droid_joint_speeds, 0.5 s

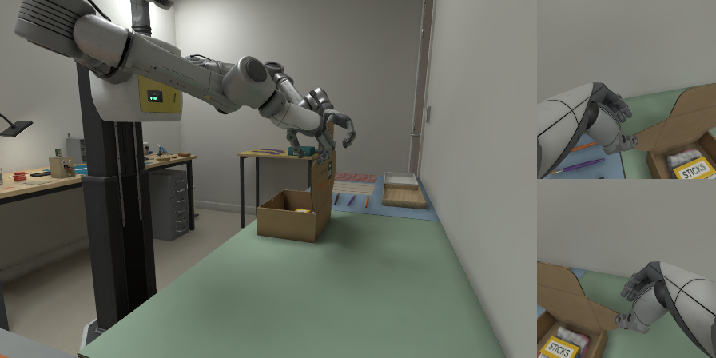R joints 65 67 -81 104 55 -24 85, 719 -201 262, 0 58 -82, 100 0 0, 34, tips 14 26 134, 25 75 135, 7 76 135, -11 76 131. L joints 75 69 -97 103 48 -16 96, 719 212 262, 0 -57 -82, -100 -1 0, 34, tips 14 -26 134, 25 -76 135, 6 -75 136, -11 -76 131. Torso joints 811. Base. Camera 890 -942 344, -35 92 -19, 93 36 0

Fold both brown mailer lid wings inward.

[-0.15, -0.14, 0.08, -0.06, -0.23, -0.04, 0.11, 0.76, 0.003, 0.010, 0.000, 0.000, -0.007, 0.000, 0.000, -0.010, 0.000, 0.000, -0.010, 0.000, -0.21, -0.13, 0.17, -0.06, -0.21, -0.08, 0.09, 0.77, 0.003, -0.011, 0.000, 0.000, 0.009, -0.001, 0.000, 0.012, 0.000, 0.000, 0.008, 0.000, 0.000, 0.000, 0.000, 0.000]
